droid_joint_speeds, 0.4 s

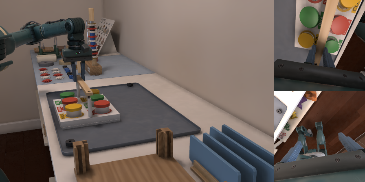R joints 121 50 -74 125 132 -108 85, 269 -175 296, -1 0 -100, 0 -100 0, 110. L joints 84 100 -72 127 98 -99 -28, 288 420 130, 0 0 -100, -82 -58 0, 21. Torso joints 255. Base. Camera 860 -733 448, -26 92 -29, 96 27 -2

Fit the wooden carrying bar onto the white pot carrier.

[0.00, 0.00, 0.00, 0.00, 0.00, 0.00, 0.00, 0.00, -0.02, 0.03, -0.03, 0.00, 0.00, 0.06, -0.03, 0.89, 0.000, 0.000, 0.000, 0.000]
